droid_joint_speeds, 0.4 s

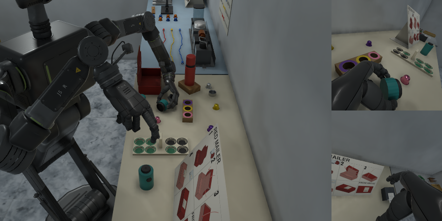R joints 89 29 -53 101 59 -110 55, 495 -122 1257, 0 0 -100, 100 0 0, 96, tips 15 -12 123, 24 105 124, 6 106 125, -10 40 66, -22 39 59. L joints -33 84 -38 71 20 66 92, 176 473 837, -6 -81 -58, -100 8 0, 53, tips 15 -11 124, 24 -78 125, 6 -79 126, -10 -43 56, -22 -42 51. Torso joints 380. Base. Camera 890 -576 1778, -44 66 -61, 83 56 0

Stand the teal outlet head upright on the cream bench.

[0.00, 0.00, 0.00, 0.00, 0.00, 0.00, 0.00, 0.00, 0.000, 0.000, 0.000, 0.000, 0.000, 0.000, 0.000, 0.000, 0.000, 0.000, 0.000, 0.000, 0.000, 0.000, 0.000, -0.07, 0.08, -0.01, 0.09, 0.12, -0.08, -0.14, 0.35, 0.002, 0.017, 0.000, 0.000, -0.015, 0.000, 0.000, -0.015, 0.000, 0.000, 0.000, 0.000, -0.001, 0.002, 0.002, 0.000, 0.000, 0.000, 0.000]
